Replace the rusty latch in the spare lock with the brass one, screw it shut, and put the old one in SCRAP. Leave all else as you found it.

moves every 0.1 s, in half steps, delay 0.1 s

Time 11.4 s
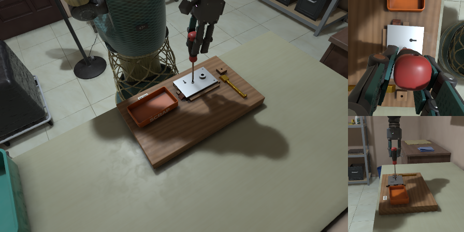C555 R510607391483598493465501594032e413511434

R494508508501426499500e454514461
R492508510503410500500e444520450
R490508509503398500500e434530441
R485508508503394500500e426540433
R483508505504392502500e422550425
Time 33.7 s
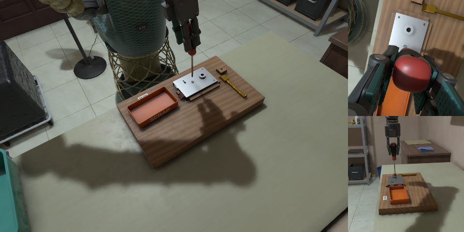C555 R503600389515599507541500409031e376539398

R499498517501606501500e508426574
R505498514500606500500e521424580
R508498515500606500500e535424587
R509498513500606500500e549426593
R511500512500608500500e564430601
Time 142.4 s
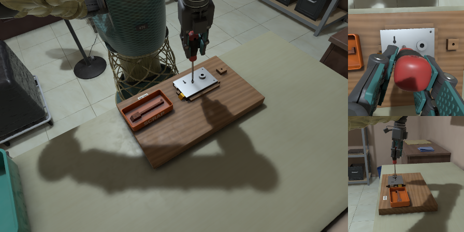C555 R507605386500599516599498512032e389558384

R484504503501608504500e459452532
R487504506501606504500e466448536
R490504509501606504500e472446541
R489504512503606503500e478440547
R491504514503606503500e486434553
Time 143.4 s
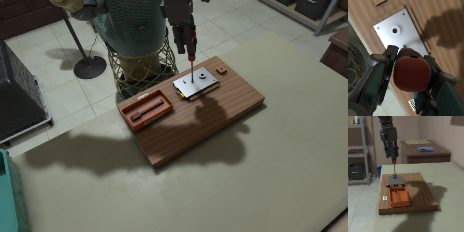C555 R502606391515599495468500405032e377526410

R511504515501608501500e566428597
R514504512503610500500e577434600
R515504508503612500500e588444601
R518504505501610501500e596456597
R517506501501610501500e599468591
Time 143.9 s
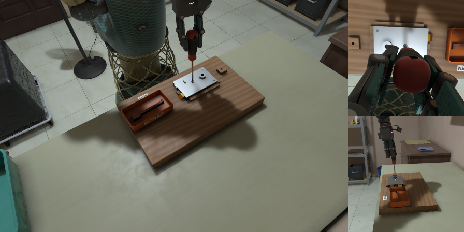C555 R506606394503599486402500480032e395507436

R514506498500610500500e599478586
R514506495499612501500e601488579
R512506492500610503500e598498570
R509506489501610501500e596506561
R508506488500610500500e588512553
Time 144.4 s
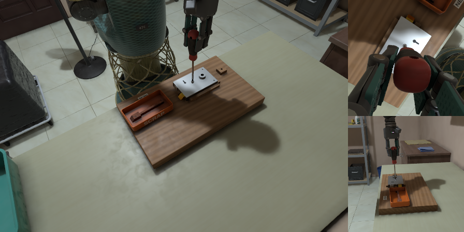C555 R509605393489599491434500575032e421502458

R505508488499612501500e584518545
R503506489499600501500e557516521
R499506490499580501500e514510482
R498506491499552501500e489504467
R499506496499522501500e491502481
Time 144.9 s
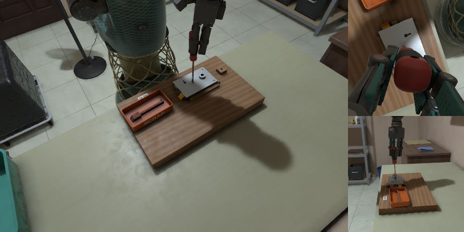C555 R510605389486599503517499598032e436505464

R500506500499506501500
hold
hold
R499496501500494500500
R500486503499486499500
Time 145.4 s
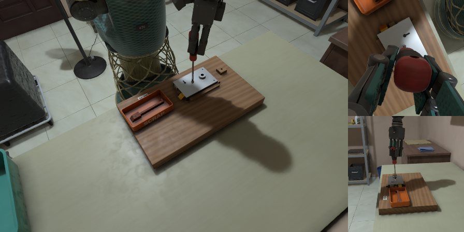C555 R510605389486599504523499597032e434505461

R500476506499474499500
R500474508500460500500
R498478507500432500500e456492478
R497482511500406500500e437492463
R492488512500396500500e426494454
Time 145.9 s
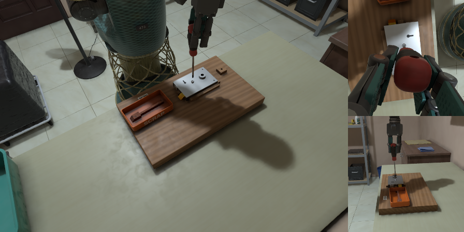C555 R510600391486599497478500598032e427503460

R491496514500392500500e422500446
R491500511500390500500e418506439
R488498508500390500500e416514431
R486498505500390500500e415522423
R484500501501392501500e416532419
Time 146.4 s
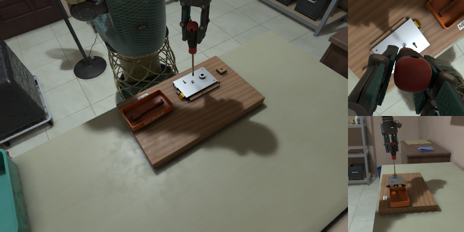C555 R507599394496599486404500530032e405504444

R486500496501390501500e418544412
R488498495500392500500e422552411
R488498492500390500500e429560410
R489500491500392500500e441568411
R492502488500392500500e452574414
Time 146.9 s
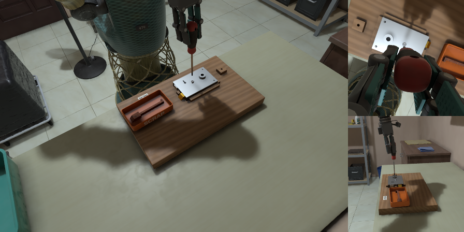C555 R503599393509599490427500431032e384517421

R495500486500394500500e464574422
R498498486500394500500e477572427
R501500486500394500500e491570433
R504502486500396500500e503568441
R508502488499396499500e513566445
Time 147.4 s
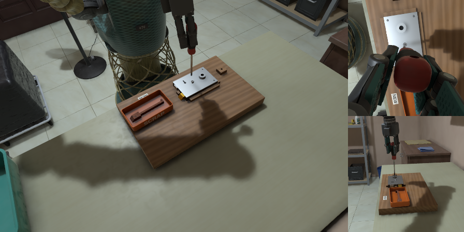C555 R502599389513599503520500402032e375537400

R509500489499394499500e522560453
R510500493500396500500e532552461
R514500495499396501500e540550464
R514502495497394500500e544546468
R516502499499394499500e545542473
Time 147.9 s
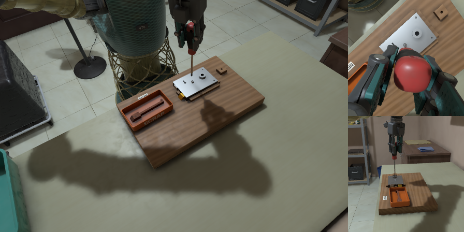C555 R505599386505599513594500465032e382553387

R514500504500392500500e548538478
R515500505500390500500e549534483
R515500508500390500500e546532485
R512500511499390499500e543528488
R509502513499388499500e536526489
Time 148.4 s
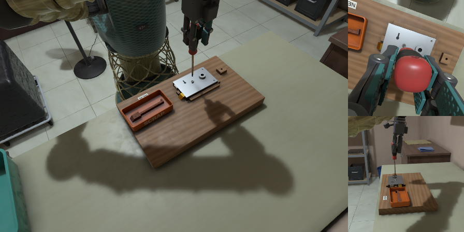C555 R509599387491599512577499563032e395563381

R506500513499402501500e526506498
R504500510499426501500e512482511
R501498507500454500500e502484509
R500498503500480500500
hold
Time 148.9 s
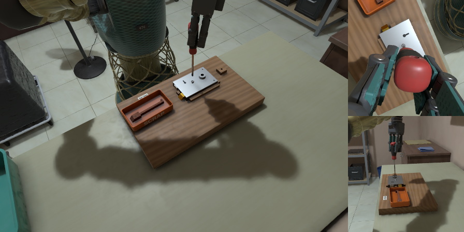C555 R510599390486599503518500598032e400564381

R501500501500500500500
hold
R500498500
hold
R499498499
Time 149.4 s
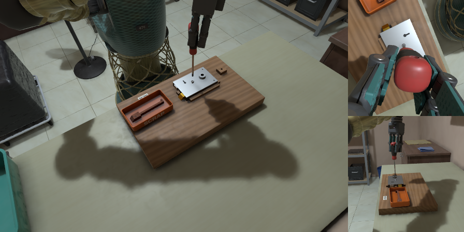C555 R510599389486599503518500598032e400564381

hold
R499500499
R500500500
hold
R501500501
R501514501
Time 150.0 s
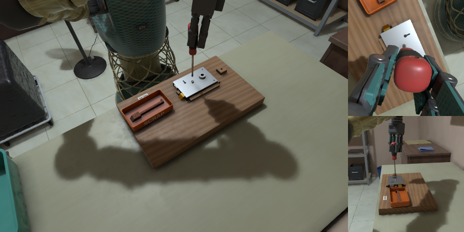C555 R510599389486599503518500598032e400564381

R499526501
R499526501
R499518501
R501514501
R501514499499504499500
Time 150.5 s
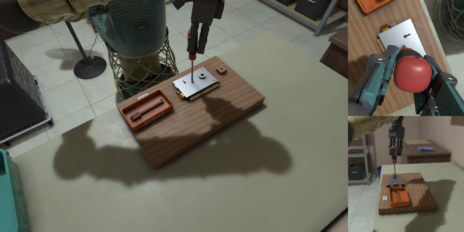C555 R510605389486599503518500598032e399566380

R499508496500522500500e494506497
R497506494500546500500e492498500
R495506491500576500500
R492506488500598500500e474476510
R491506490500608503500e468476513
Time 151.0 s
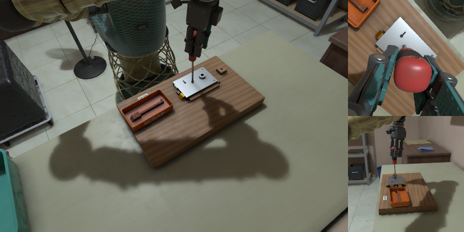C555 R509606388490599509558499581032e397564380

R489504491500610503500e465470515
R488504495500610503500e459464518
R485504498500612503500e456460523
R484504501498608504500e460458528
R486504502501606504500e466454531
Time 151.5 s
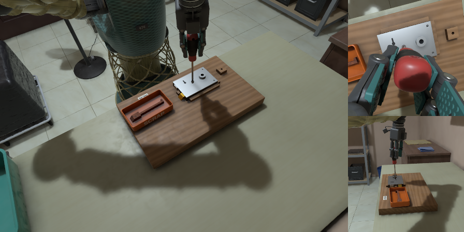C555 R506606386504599514600497491032e385556385

R488504505501606504500e470448535
R488504508503606503500e477444540
R491504511503606503500e482440546
R494504511503606503500e490436552
R496504514503604503500e501432558
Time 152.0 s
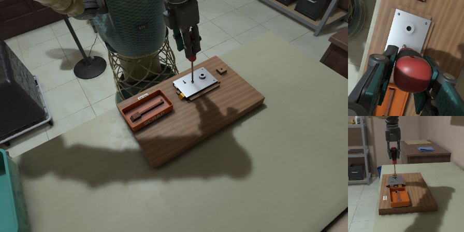C555 R503606388514599505545498411032e376542395

R499504514503604503500e512430564
R502504514503604503500e523426571
R505504514503604503500e534426577
R508504515501606501500e548426583
R509504513501608501500e561428591
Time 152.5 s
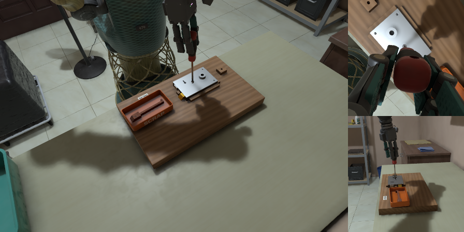C555 R503606392512599493449500414032e380523413

R512504511501608501500e572436594
R512504508501610501500e582444596
R514504504501610501500e590454594
R514504501501610501500e595464590
R514506498501610501500e598474587
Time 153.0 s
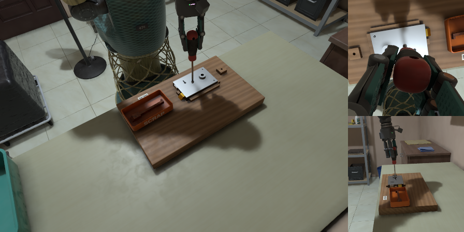C555 R506606393500599487400501501032e398506438

R513506496500610503500e598484581
R512506495500610503500e594494571
R509506492500610503500e592500563
R506506489500610503500e588506555
R505506488499610501500e581512551
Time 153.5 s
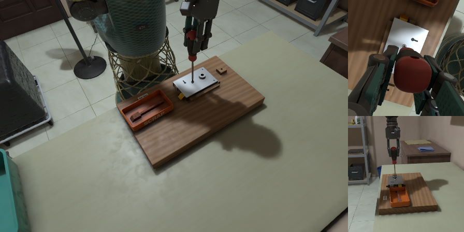C555 R509606391488599494452499588032e423503458

R503506489499598501500e554512527
R500506492499578501500e525510504
R497506494499552501500
R499506499499522501500
hold
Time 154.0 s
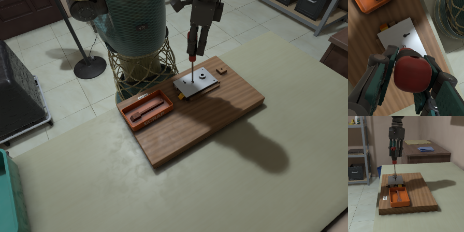C555 R509606389488599505522498598032e434505463

hold
hold
R501496501499494501500
R503486503499486501500
R503476506499474501500e483492496
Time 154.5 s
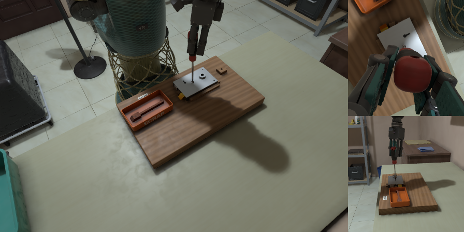C555 R510605389487599504520499598032e435505464

R501474507499458501500e471490489
R498478510500432500500e454490479
R498484513500406500500e438490467
R494488514500394500500e426492457
R489494512500392500500e421496448
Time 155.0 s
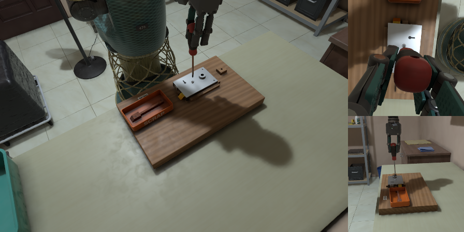C555 R509600392487599494459500591032e425503460

R490498509500390500500e415502439
R488500508500390500500e413510430
R486500505500390500500e412520423
R484498501500392500500e412530418
R485498498501390501500e415542409
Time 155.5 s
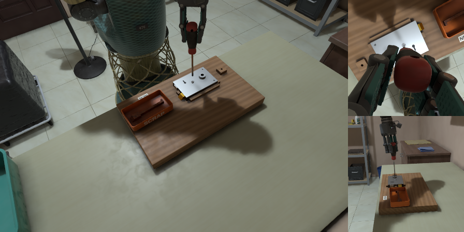C555 R506599394499599485400500509032e402504443

R488500495501390501500e421552407
R488500492500390500500e428560406
R491500490500390500500e435568408
R492500488500394500500e451572413
R496500487500396500500e462574419
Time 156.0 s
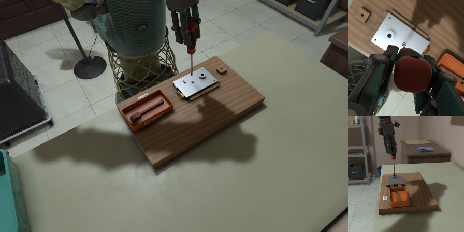C555 R503599392511599492443500418032e381519418

R498500486500394500500e475574425
R501500486500396500500e489572431
R502502487500394500500e500570438
R505502488500394500500e511564444
R509500489499394499500e522560450
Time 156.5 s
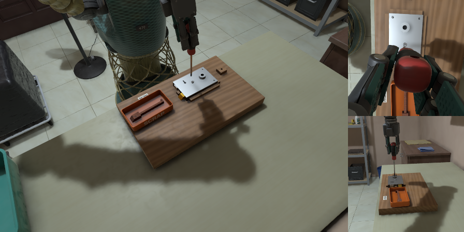C555 R503599388513599506539500408032e375539398

R513500491499394499500e531556456
R513502494500396500500e539550462
R514500498499394501500e544546468
R516500499497392500500e548542473
R515500502499392499500e549538477
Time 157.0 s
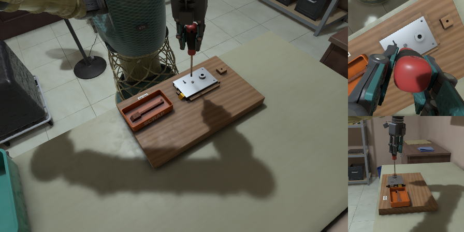C555 R506599386502599514599500485032e384554386

R514500504500390500500e548534481
R514502509500390500500e546532485
R512500511499390499500e542528487
R509500513499390499500e536526489
R506500513500402500500e526508498
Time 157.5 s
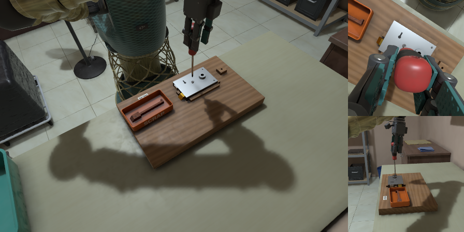C555 R509599388490599509562499579032e396564381

R505500512499424501500e514484509
R501498507499454501500e505482509
R500498503500480500500
hold
hold
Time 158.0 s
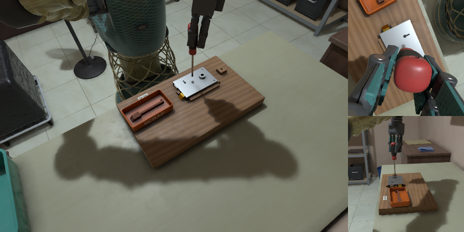C555 R510599389486599503517499599032e400563382

hold
hold
R500514500
R500526500499500499500
R500526500
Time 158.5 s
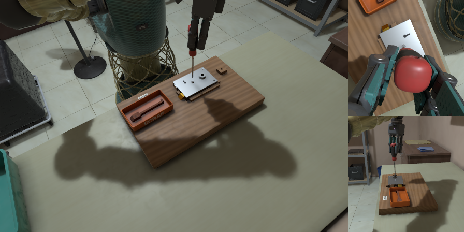C555 R510601389486599503517499599032e400563381

R500520503
R501516501
R500514500500504500500
R499508496500522500500
R497506494500546500500e493496501
